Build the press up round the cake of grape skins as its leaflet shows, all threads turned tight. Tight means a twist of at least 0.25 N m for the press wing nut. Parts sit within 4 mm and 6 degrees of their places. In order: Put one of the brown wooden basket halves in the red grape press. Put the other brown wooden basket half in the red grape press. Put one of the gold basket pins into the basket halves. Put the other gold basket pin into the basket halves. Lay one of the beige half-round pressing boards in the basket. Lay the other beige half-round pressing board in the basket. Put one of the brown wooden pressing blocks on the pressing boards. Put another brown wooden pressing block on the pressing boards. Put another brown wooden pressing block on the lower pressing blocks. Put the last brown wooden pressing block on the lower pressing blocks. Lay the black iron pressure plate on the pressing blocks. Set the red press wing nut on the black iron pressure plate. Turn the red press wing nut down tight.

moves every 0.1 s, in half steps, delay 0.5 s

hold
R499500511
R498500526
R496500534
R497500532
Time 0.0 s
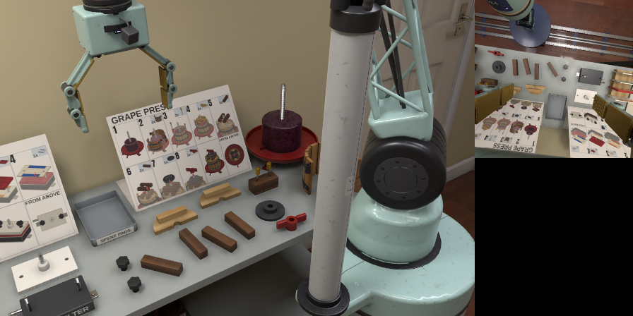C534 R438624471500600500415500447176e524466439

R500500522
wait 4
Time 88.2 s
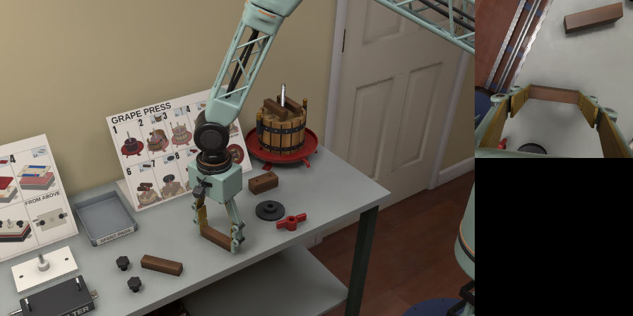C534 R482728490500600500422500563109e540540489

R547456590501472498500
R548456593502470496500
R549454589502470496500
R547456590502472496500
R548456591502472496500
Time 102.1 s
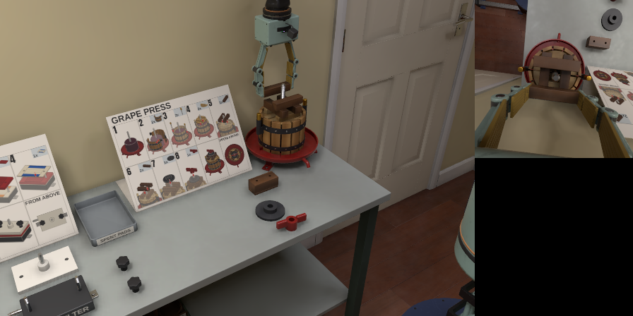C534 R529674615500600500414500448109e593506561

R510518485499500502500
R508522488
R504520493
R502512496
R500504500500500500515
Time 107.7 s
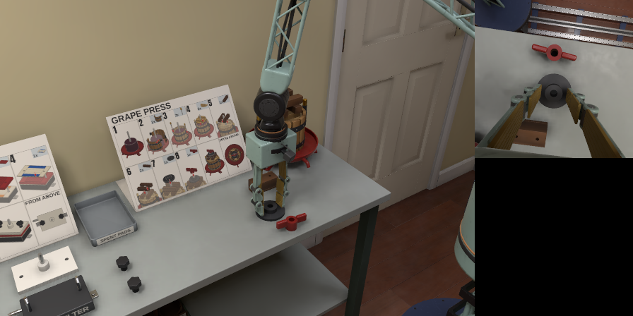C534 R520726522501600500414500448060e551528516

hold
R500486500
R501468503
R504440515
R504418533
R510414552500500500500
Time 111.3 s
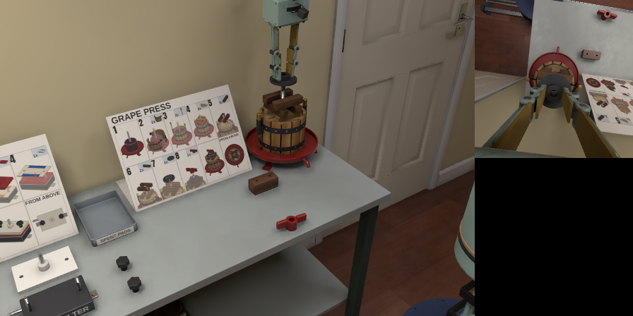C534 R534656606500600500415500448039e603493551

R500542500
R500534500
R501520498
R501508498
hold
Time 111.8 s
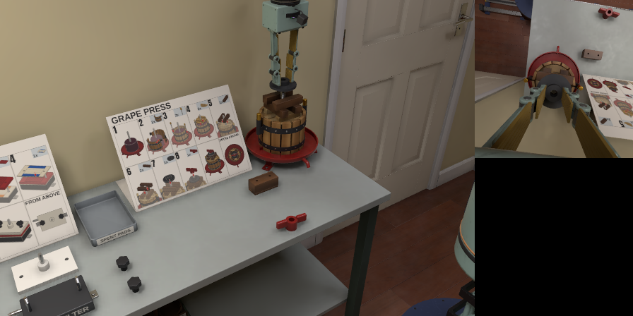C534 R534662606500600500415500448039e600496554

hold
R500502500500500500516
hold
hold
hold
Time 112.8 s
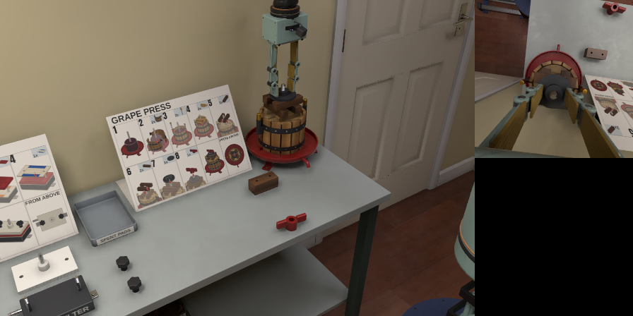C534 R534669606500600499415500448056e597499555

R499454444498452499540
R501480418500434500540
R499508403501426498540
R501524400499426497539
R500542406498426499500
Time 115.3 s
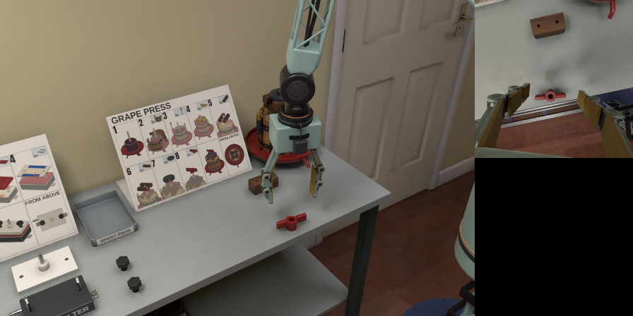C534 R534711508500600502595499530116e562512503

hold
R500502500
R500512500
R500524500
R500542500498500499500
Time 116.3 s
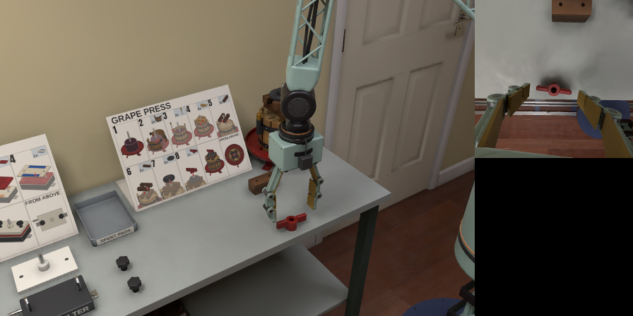C534 R534719504500600500591500541116e556518502

hold
R500500500500500500468
hold
hold
hold
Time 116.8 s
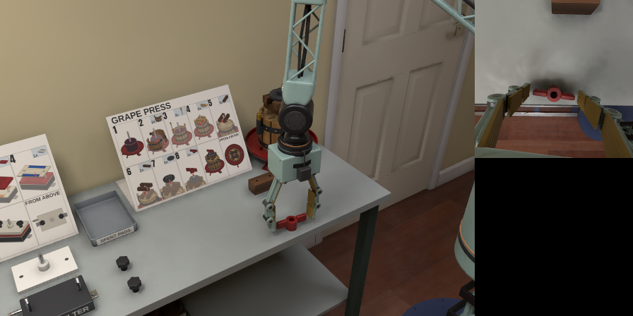C534 R534726504500600500591500541116e551524503

hold
hold
hold
hold
R500486500
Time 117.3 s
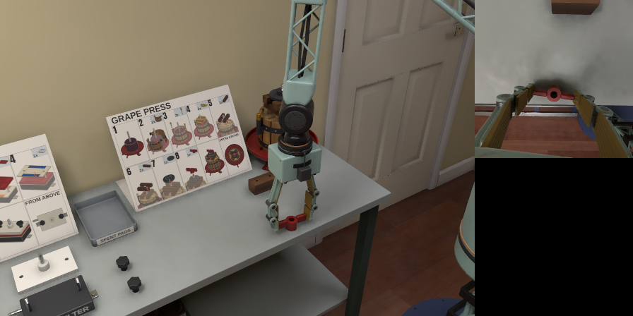C534 R534726504500600500591500541096e551524503

R501468503
R502442519
R498426539
R500426563
R500436580500500500500
R498442589
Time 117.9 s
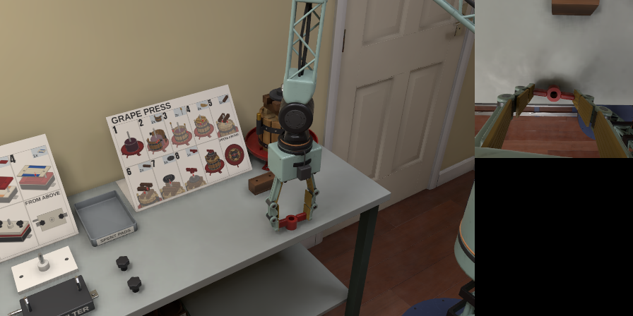C534 R534722504500600500591500541095e553521503

R498440589
R499440587
R501442588
R499442587
R499442587
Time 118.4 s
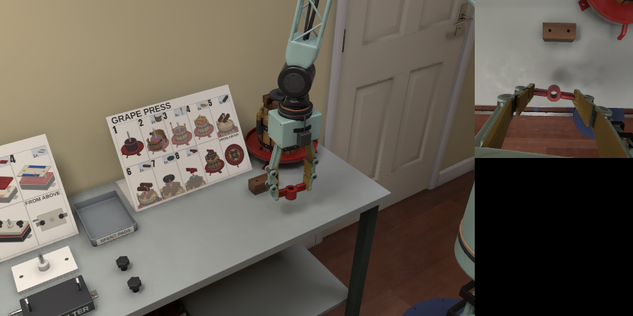C534 R534704522499600498591501541095e569507515

R499440587
R499440587
R498440589
R499442587
R499442587
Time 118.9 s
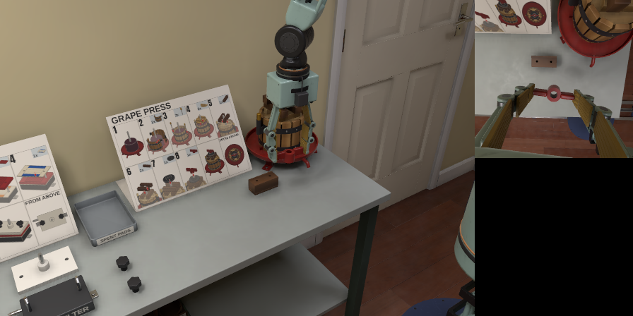C534 R534688545499600498591501541095e583497527

R499440587
R499442587
R499444587503500499500
R498444589
R498446589
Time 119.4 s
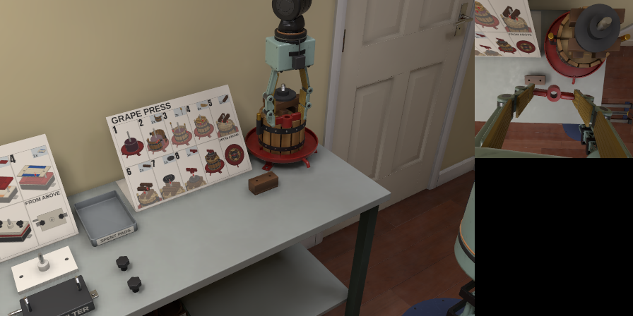C534 R534671569499600498591501541095e595491536

R499466582
R500490572
R499508551
R498512530
R498508513
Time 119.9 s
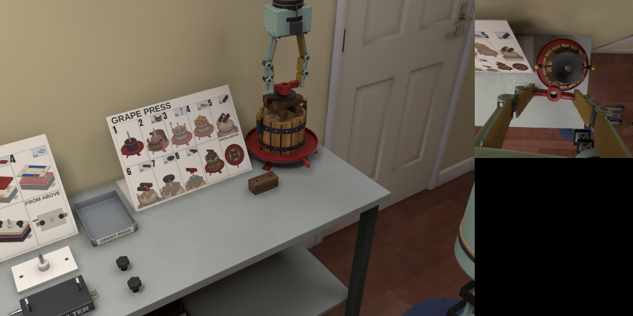C534 R534656593500600498591501541095e604490545

hold
hold
hold
hold
hold
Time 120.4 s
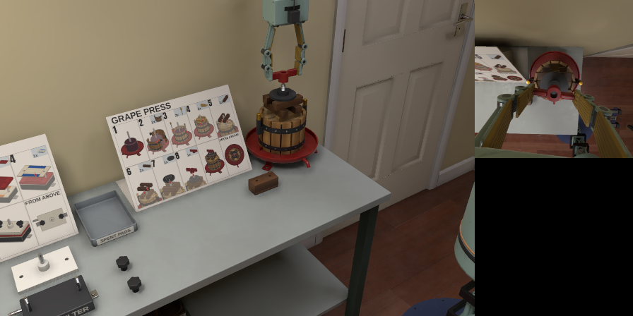C534 R534656606500600499591501541095e603493551

R501504498
R503510499
R502512501501500498500
R500512500
R498510499
R500508500
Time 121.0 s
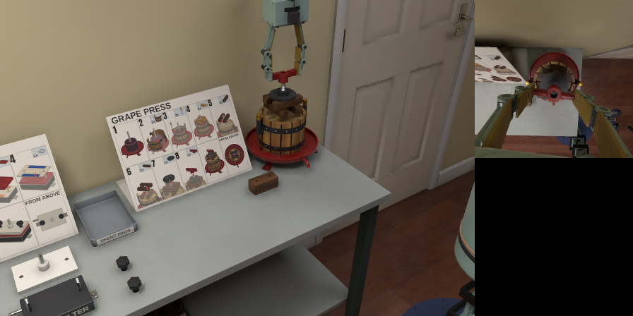C534 R534656606500600499591500541095e603493551

R500504500
hold
hold
R500502500500528500500
R500502500500558500500
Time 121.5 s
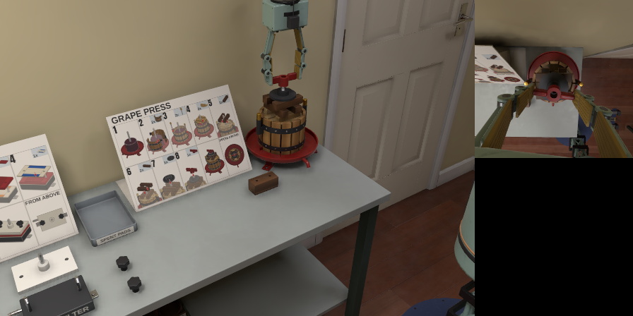C534 R534660606501600500591500541095e601494552

R500502500500574500500
R500502500500578500500
R500502500500578500500
R500500500500580500500
R500500500500580500500
R500500500500580500500
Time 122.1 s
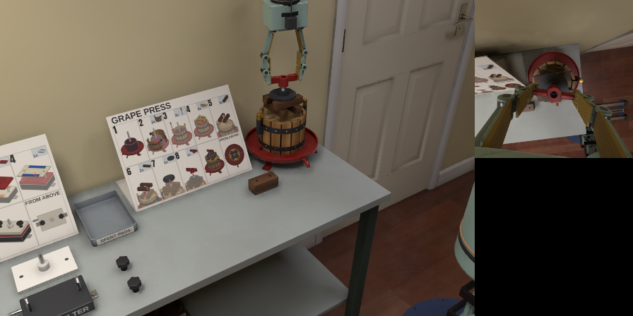C534 R534660606501600499599499513095e601495552

R500500500500580500500
R500500500500578500500
R500500500500578500500
R500500500500578500500
R500500500500572500500
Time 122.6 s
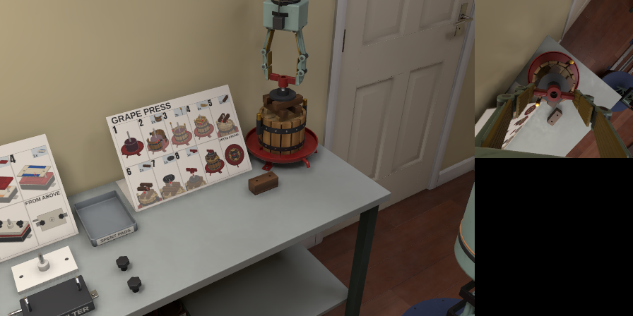C534 R535660606500600499580499439095e602494552

R500500500500554500500
R500500500500526500500
hold
hold
R500500500500500500525
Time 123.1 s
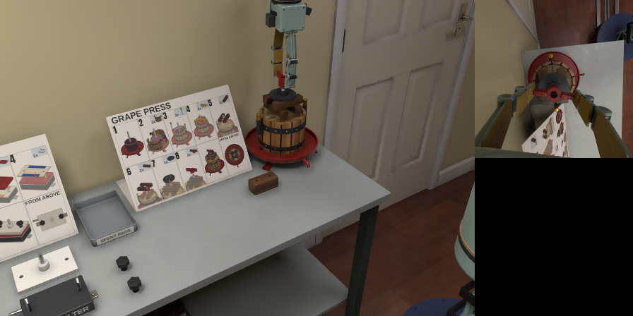C534 R535660606499600499515499401095e602494552

hold
hold
hold
hold
hold
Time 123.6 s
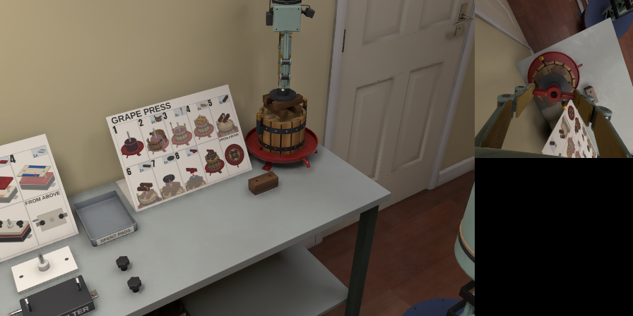C534 R535660606499600499497499400095e602494552

R503500499
R520502496501500498500
R539504488
R553502461
R551498434
R528498413
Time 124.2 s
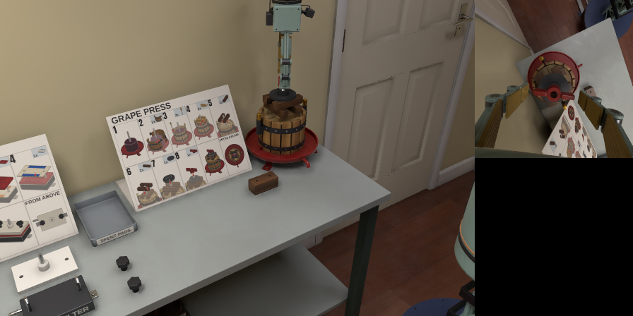C534 R535660606499600499497499400120e602494552

R496500409
R469500420
R451498437
R437502464
R427504490
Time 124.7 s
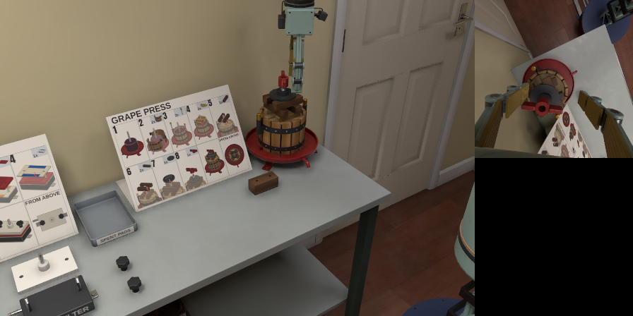C534 R546660595499600500497500400120e608487544

R430502519
R441502542
R464502563
R488504572
R519502570
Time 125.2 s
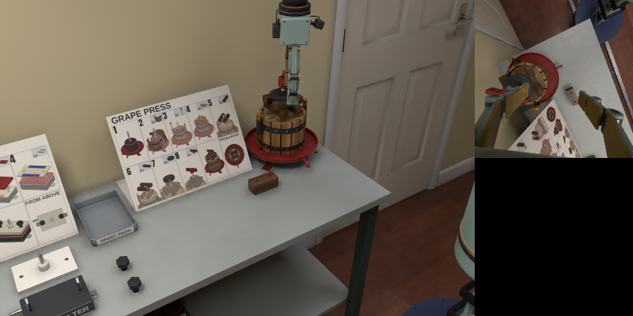C534 R534660579501600501497501400120e600489537

R541502561
R560500537
R571500511
R570500481
R559500458
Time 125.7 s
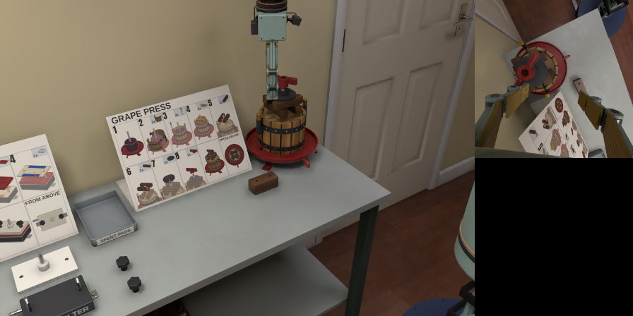C534 R524661593501600499497499400120e596496547

R536500437
R512500428
R481500430
R458500441
R439500465
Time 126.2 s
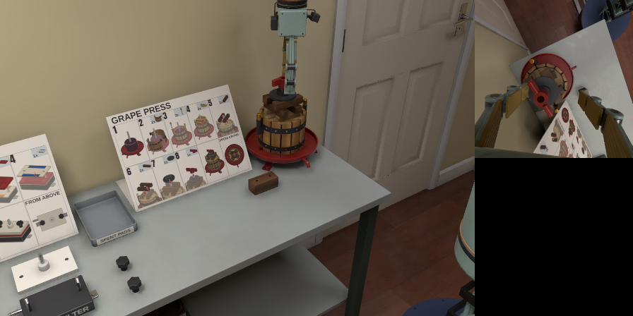C534 R541661596499600499497499400120e606489547

R429502489
R430502519
R441504542
R464502563
R487502572
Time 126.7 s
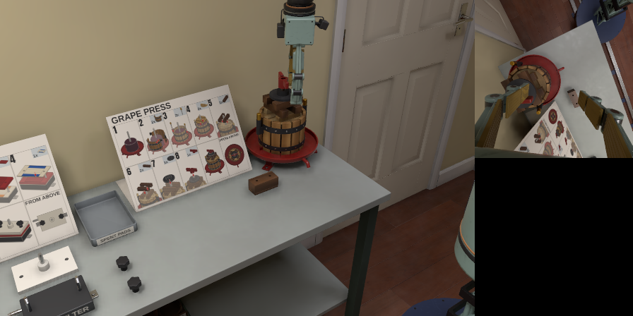C534 R538661579500600501497501400120e602488537

R517502569
R541502561
R562500537
R572500512504500502500
R570500481
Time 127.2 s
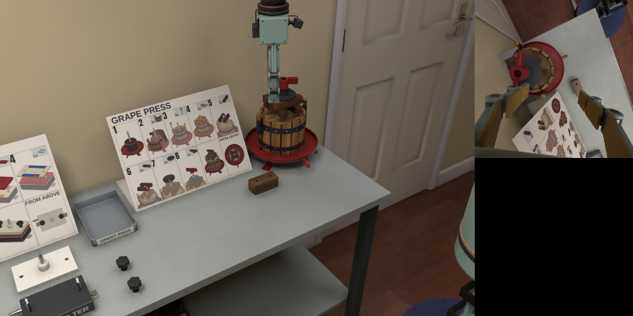C534 R524662589501600499497500400120e594496545

R559500458
R537500438
R513500428
R482500428
R458500441
